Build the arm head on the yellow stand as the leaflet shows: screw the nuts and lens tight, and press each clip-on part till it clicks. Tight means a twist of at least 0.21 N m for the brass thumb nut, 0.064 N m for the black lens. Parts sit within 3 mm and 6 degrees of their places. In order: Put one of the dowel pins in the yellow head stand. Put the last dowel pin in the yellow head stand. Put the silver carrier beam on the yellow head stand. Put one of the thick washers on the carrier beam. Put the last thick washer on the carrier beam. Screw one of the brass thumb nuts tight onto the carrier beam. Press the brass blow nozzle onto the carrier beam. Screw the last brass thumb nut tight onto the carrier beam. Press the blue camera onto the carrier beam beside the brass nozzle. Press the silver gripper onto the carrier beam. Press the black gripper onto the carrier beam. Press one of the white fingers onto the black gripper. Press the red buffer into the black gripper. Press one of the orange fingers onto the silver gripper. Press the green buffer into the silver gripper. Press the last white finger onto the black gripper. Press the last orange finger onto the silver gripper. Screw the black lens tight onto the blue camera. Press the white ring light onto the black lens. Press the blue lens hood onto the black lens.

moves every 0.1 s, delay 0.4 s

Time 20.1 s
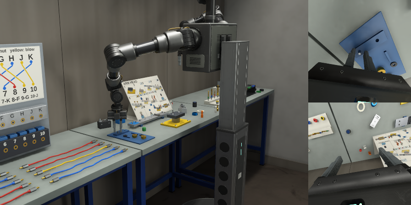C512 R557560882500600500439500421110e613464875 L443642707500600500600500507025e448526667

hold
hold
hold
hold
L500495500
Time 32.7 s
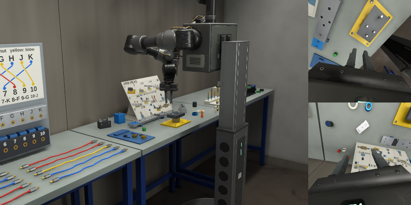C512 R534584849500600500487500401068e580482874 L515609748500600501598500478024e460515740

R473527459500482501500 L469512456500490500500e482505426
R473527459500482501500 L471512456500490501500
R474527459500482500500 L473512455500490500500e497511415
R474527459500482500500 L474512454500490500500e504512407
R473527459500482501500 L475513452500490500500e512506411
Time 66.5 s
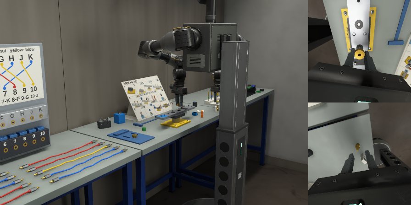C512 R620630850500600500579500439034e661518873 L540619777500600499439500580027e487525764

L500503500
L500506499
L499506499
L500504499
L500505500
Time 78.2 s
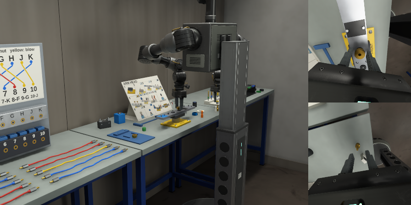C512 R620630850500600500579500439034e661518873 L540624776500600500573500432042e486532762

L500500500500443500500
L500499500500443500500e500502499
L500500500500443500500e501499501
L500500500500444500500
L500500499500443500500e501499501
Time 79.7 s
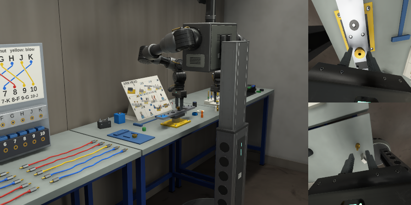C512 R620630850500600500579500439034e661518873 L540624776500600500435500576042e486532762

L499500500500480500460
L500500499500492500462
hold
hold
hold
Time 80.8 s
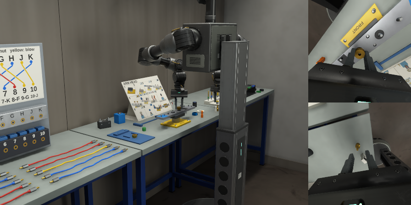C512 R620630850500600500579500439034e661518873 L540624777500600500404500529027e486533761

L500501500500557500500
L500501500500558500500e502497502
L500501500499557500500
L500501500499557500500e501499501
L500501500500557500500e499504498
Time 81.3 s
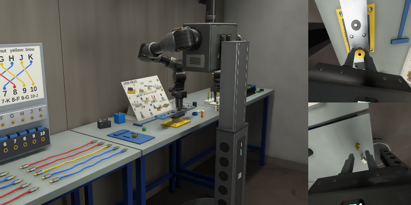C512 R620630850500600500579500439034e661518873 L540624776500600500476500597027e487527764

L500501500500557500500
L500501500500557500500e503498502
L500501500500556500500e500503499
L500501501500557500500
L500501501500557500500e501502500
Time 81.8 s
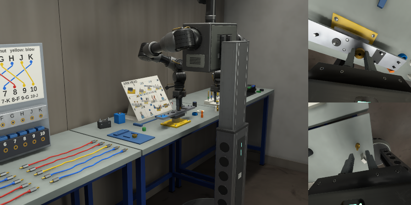C512 R620630850500600500579500439034e661518873 L540624776500600500572500569027e487527764

L500501501500557500500e500503499
L501501501500558500500
L501501501500557500500e500503499
L501501501500557500500
L501501501500557500500e502498502
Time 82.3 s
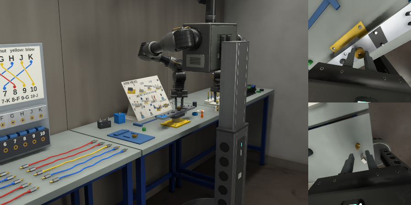C512 R620630850500600500579500439034e661518873 L540624776500600500599500484027e487527764

L501501501500557500500e500504499
L501501500500557500500
L501501500500557500500e502500501
L501501500500557500500e500504499
L501501500500557500500
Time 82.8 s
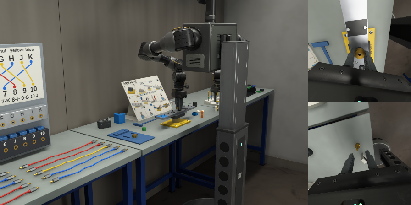C512 R620630850500600500579500439034e661518873 L539624776500600500526500403027e487527764

L501501500500555500500
L501501500500539500500
L501501500500521500515
L501501500500508500500
hold
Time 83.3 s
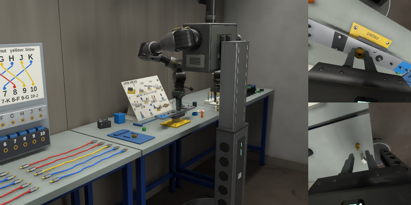C512 R620630850500600500579500439034e661518873 L539624776500600500438500421027e488526765

hold
L500499500500495500500
L500499499500476500500
L499499499500456500500
L499500500500446500500
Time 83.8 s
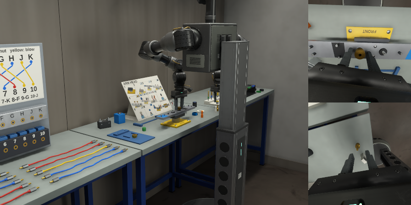C512 R620630850500600500579500439034e661518873 L540625777500600500425500434042e488525765

L500500500500444500500
L500500500500443500500
L500500500500443500500
L500500500500443501500e501501500
L501500499500444501500
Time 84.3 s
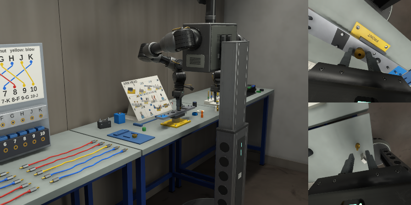C512 R620630850500600500579500439034e661518873 L540624776500600500489500401042e487530763

L500500500500444500500e500503499
L500500500500442500500e500498501
L499499500501443500500e501496502
L500500499501443500500
L500501499500444500500e501498501
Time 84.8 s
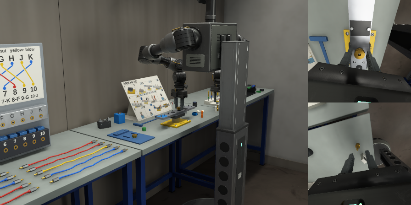C512 R620630850500600500579500439034e661518873 L540625776500600500580500440042e486533761

L500500500500443500500
L500499501500443500500e501501500
L500500499500443500500e501498502
L500500500500442500500
L500500500500442500500e500502499
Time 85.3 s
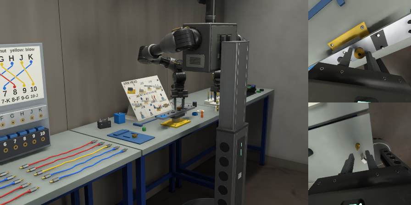C512 R620630850500600500579500439034e661518873 L540624777500600500592500539042e486532762

L500500499500442500500e500497501
L500500500500443500500
L500500500500443500500e499502499
L500500499499444500500e501496502
L500500500500444500500
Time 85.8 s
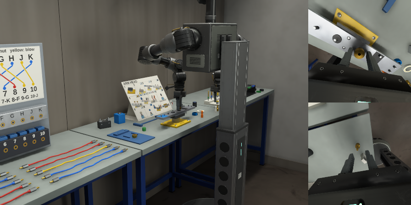C512 R620630850500600500579500439034e661518873 L540624776500600500502500600042e486532762

L500500500500443500500e499504498
L500500499500442500500e500497501
L499499500500446500460
L500500500500461500460
L500501499500479500460
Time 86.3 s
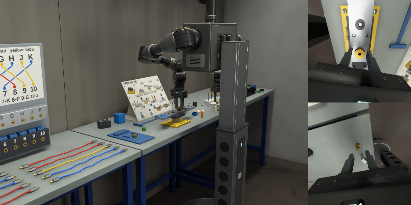C512 R620630850500600500579500439034e661518873 L540625776500600500415500553042e486533761

L500500500500492500468
hold
hold
hold
hold
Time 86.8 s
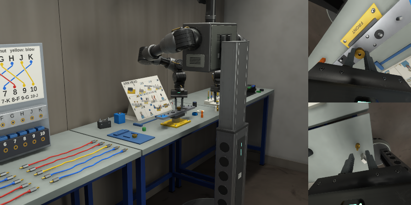C512 R620630850500600500579500439034e661518873 L540624776500600500400500507027e486533761

L501500500500523500500e501493504
L501500500500546500500
L501500500500556500500
L500500500500557500500e504488506
L500500500500558500500
L500500500500558500500e501498501
L500500500500557500500
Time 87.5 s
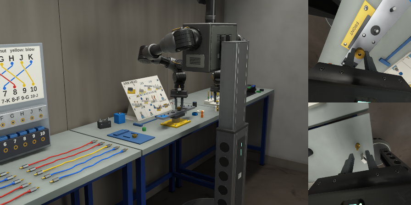C512 R620630850500600500579500439034e661518873 L540624776500600500412500547027e487530763

L500500500499557500500e501499501
L500500500499556500500e500503499
L500500500500557500500
L500500500500557500500e500500500
L500500500499558500500e501502500
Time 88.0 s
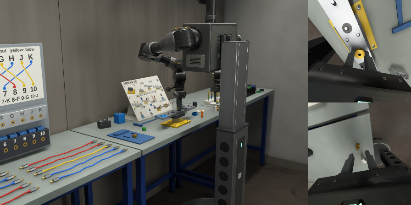C512 R620630850500600500579500439034e661518873 L540625776500600500497500600027e488527764

L500500500500556500500
L500500500500557500500e502502500
L500500500500558500500
L500500500500558500500
L501500500500557500500e501502500
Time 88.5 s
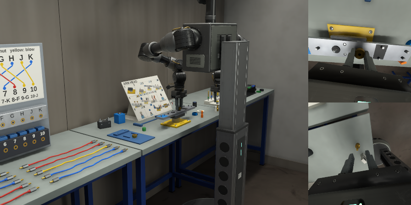C512 R620630850500600500579500439034e661518873 L540625776500600500585500553027e487527764

L501500500500556500500
L501500500500557500500e502500501
L501500500500558500500e499504498
L501500500500557500500
L501500500500557500500e501502500
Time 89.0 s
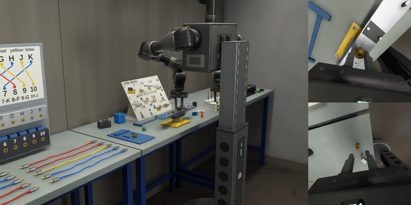C512 R620630850500600500579500439034e661518873 L540625776500600500589500454027e487527764

L501500500500558500500e500503499
L501500500500557500500
L501500500500557500500
L501500500500553500500e501502500
L501500500500539500500
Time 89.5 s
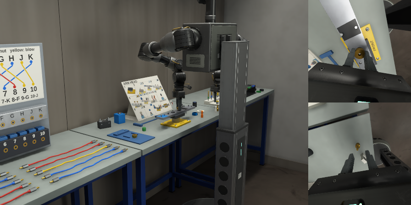C512 R620630850500600500579500439034e661518873 L539625776500600500494500400027e487528763

L501500500500521500515
L501500500500508500500
L501500500500502500500
hold
hold
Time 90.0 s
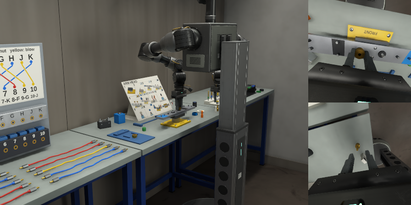C512 R620630850500600500579500439034e661518873 L540625776500600500427500431027e487527764

hold
L499500499500496500500
L499500499500477500500
L500500500500456500500
L500499500500446500500
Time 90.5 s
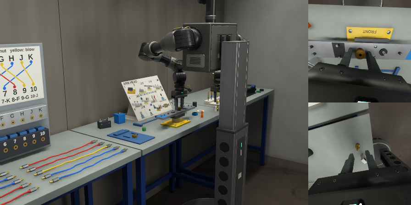C512 R620630850500600500579500439034e661518873 L540625777500600500425500434042e488527764

L500500500500443500500
L500500500500443500500e499504498
L500500499500442500500e500500500
L500500499500443501500
L500500499500444501500e502501501
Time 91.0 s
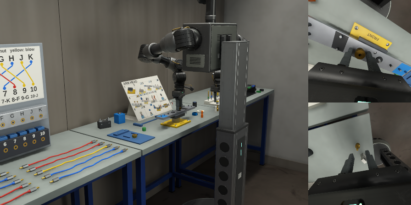C512 R620630850500600500579500439034e661518873 L540625777500600500478500402042e486532762

L500500500500443500500e501496502
L500499500501443500500
L500500500500443500500e501501500
L500500500500443500500e501499501
L500500500500443500500
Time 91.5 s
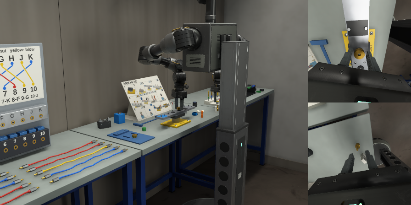C512 R620630850500600500579500439034e661518873 L540625776500600500573500432042e486531762

L500500499500443500500e501501500
L500500500500443500500e501496502
L500500500500444501500
L500500500500444500500e501498501
L500500500500443500500
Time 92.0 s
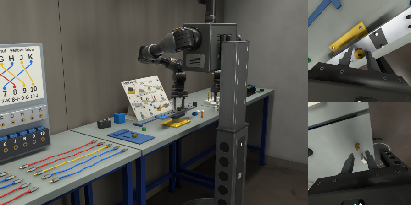C512 R620630850500600500579500439034e661518873 L540625776500600500592500539042e486532761

L499499500500442500500e500502499
L500500499500443500500e500498501
L500500500500443500500e501497502
L500500500500443500500
L500500499500443500500e500499500
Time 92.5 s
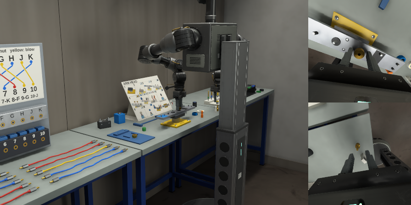C512 R620630850500600500579500439034e661518873 L540625776500600500513500599042e486533761

L500500499500443500500
L500500500500444500500e500503499
L500500500500446500460e500503499
L500499500500461500460
L500500500500480500460
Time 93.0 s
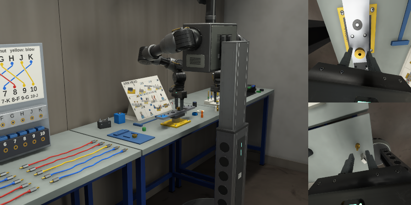C512 R620630850500600500579500439034e661518874 L540625776500600500427500569042e486532761

L500500499500492500460
hold
hold
hold
hold
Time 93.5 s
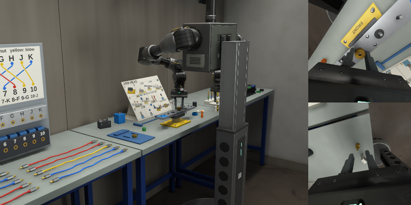C512 R620630850500600500579500439034e661518873 L540625777500600500400500508027e486534761

L501500499500522500500e502493504
L501501499500544500500
L501501499500554500500
L500501499500554500500
L500501499500554500500e504486507
L500501500500554500500e503493504
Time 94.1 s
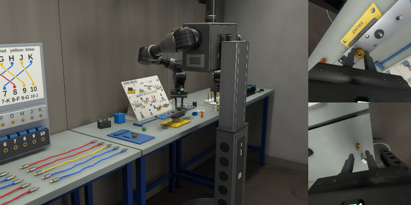C512 R620630850500600500579500439034e661518873 L540625777500600500407500536027e486531762

L500501500500555500500e499502499
L500501500500554500500
L500501500500555500500e500503499
L500501500500554500500
L500501500500554500500
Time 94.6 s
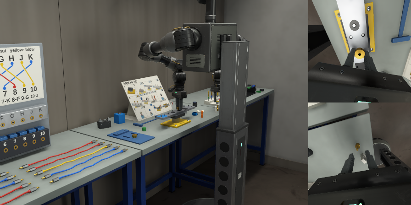C512 R620630850500600500579500439034e661518873 L540625776500600500478500598027e487528764

L500501500500554500500e500503499
L500501500500554500500
L500501500500554500500
L500501500500554500500e500503499
L500501501500553500500
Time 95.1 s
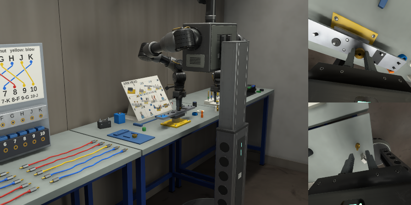C512 R620630850500600500579500439034e661518873 L540625776500600500570500572027e487527764

L500501501500554500500e502500501
L501501501500554500500e501505499
L501501501500554500500
R500500500 L501501501500554500500e501500501
L501501501500554500500e500504499
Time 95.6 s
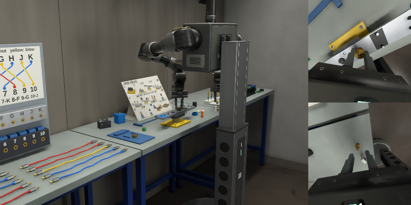C512 R620630850500600500579500439034e661518873 L540625776500600500598500482027e487527764

L501501500500554500500
L501501500500555500500e503498502
L501501500500552500500e501504499
L501501500500537500500
L501501500500521500500
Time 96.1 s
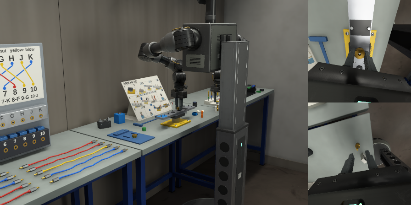C512 R620630850500600500579500439034e661518873 L539625776500600500540500408027e487528764

L500500500500510500500
L500500500
hold
hold
L500500500500502500514
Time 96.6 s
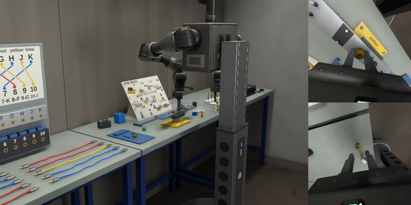C512 R620630850500600500579500439034e661518873 L540625776500600500487500401028e487528764

hold
hold
hold
hold
hold
R500502501 L500496500
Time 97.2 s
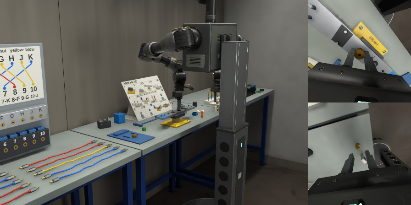C512 R620630850500600500579500439034e661518873 L540625776500600500486500401042e487528764

R501506504 L500489500
R501513506 L497479497500497500500
R501523506 L493470492500492500500
R500528504 L486470483500485500500
R500528502 L479480475500478500500e476480486
R499523500e491516501 L474491469500473500500e475482483
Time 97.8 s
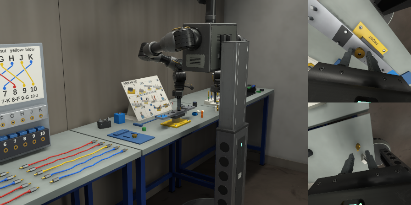C512 R620632851500600500579500439034e660519874 L540622776500600500485500401042e487525764

R499515499 L473498468500471500500e475490480
R500508499501500500465 L474502467500470500500
R500503500 L474505468500470500500
L474507468499471500505
L473509468499471500500
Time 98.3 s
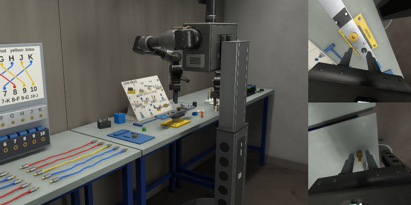C512 R620646853500600499579500439034e654527875 L529611763500600501526501404042e475515757

L473510468500471500500
L474510468500471500500
L474510467500471500500
L473510467500470500500e478505451
L474510469500471500500e479509444
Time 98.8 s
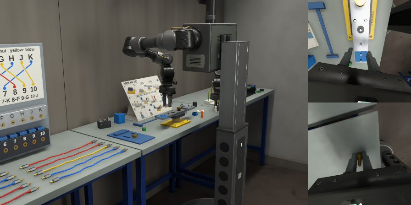C512 R620647853500600500579500439017e654527875 L516615748500600500569500428047e460519739

L474510469500471500500e483514437
L474510468500471500500
L473510467500471500500
L473510468500471500500
L474510468500470500500e500503434
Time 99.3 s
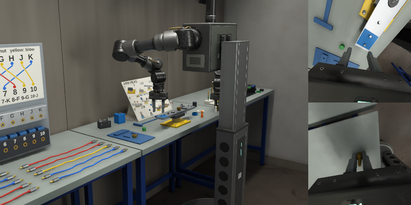C512 R620647853500600500579500439017e654527875 L502620732500600500596500473047e448525710

L474510468500471501500e505505434
L474510467500471501500
L473510468500471500500
L473510468500470500500
L474511469500471500500
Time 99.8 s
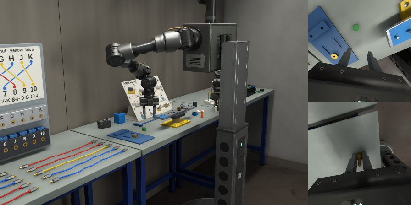C512 R620647853500600500579500439017e654527875 L486626713500600500595500532047e447527676

L475513470500472500500
R500500500 L480514476500478501500
L488515485500486501500
L494511493500493500500
L498505498
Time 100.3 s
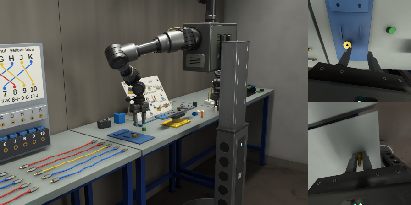C512 R620647853500600500579500439017e654527875 L474631698500600500569500573047e453525651

hold
hold
hold
L500505500
L500510500
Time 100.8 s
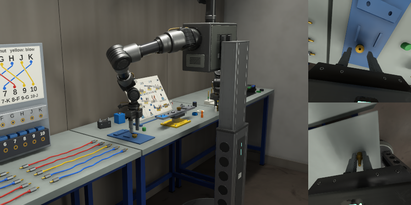C512 R620647853500600500579500439017e654527875 L469636692500600500554500584047e455526647

L500515500
L499518500
L500515499
L500509500e498502504
L500504500
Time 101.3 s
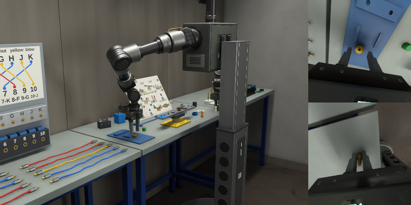C512 R620647853500600500579500439017e654527875 L469640692500600500554500584047e455528648

hold
L500500500
L500500500500500500460
L500501500500500500460
L500501500500500500460
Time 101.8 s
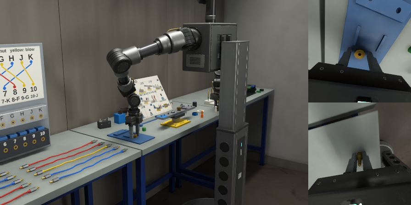C512 R620647853500600500579500439017e654527875 L469645692500600500554500584047e454531650

L500500500500500500462
hold
hold
hold
hold
